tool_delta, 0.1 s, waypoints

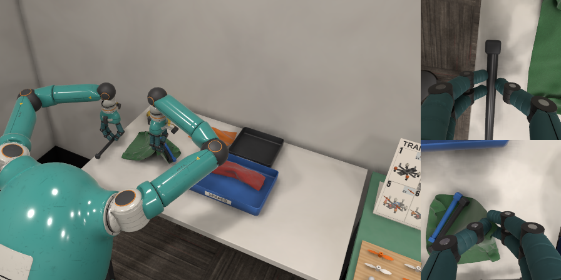R -148 1038 1200, 1 100 -1, -44 0 -90, 0, tips 0 -7 146, 12 3 147, -12 4 148. L -366 1119 1354, 1 100 2, 94 0 -35, 8, tips 0 13 146, 12 -11 147, -12 -11 147. Base. Camera 1163, 3 64 77, 100 -5 0

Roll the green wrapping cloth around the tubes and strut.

R500500500t500527483i500479489m500476487 L500500518500500507492t500484493i500514494m500512495 B500500500
